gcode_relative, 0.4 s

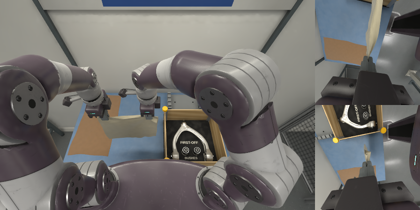R 322 36 411, -1 -1 -100, -100 0 1, 2. L 317 220 412, -1 0 -100, -100 0 1, 3. Base. Head 0 56. Camera 12 1 953, 56 0 -83, 0 -100 0

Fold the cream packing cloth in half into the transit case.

T1 G91 G1 X-4.6 Y-18.2 Z0.5 A0.0 B0.0 C0.0 S0.0
T2 G91 G1 X-4.4 Y-18.8 Z0.8 A0.0 B0.0 C0.0 S1.8
